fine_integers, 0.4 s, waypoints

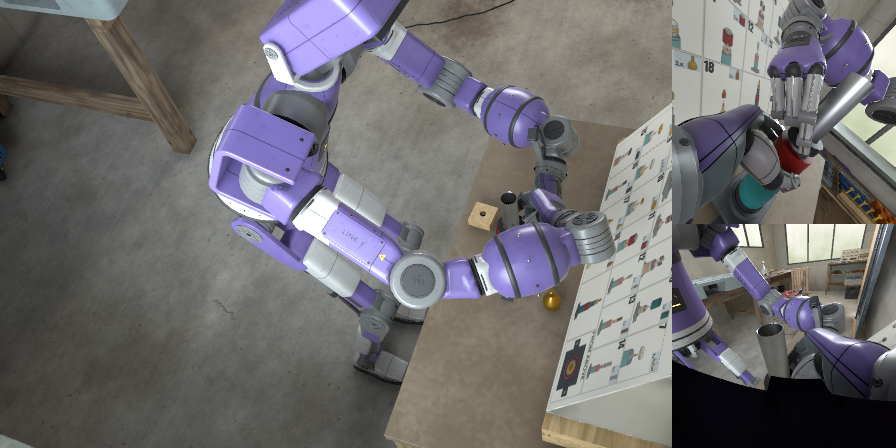R 437 -52 188, -63 -12 -77, -21 98 2, 39, tips 15 10 124, 15 84 126, 6 44 74, -10 40 66. L 436 -49 137, -59 -73 -34, -78 63 -1, 54, tips 15 -13 124, 24 -82 125, 6 -82 126, -10 -43 55. Base. Camera 709 -817 1527, -38 42 -82, 91 35 -23
43720,-5171,18785,2643,-24353,711,3902,1509,970,12444,1459,8371,12580,645,4374,7387,-975,4034,6570,43610,-4877,13708,8457,-17766,6002,5382,1513,-1281,12446,2372,-8161,12545,620,-8165,12594,-1048,-4335,5525,0,0,0

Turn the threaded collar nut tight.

43728,-5198,18749,2617,-24359,718,2912,1517,1684,12447,1561,7684,12581,647,4328,7368,-977,4033,6578,43617,-4882,13699,8447,-17758,6002,3870,1702,-3674,12027,2264,-7009,12422,594,-7141,12447,-1046,-4338,5517,-9,18,0
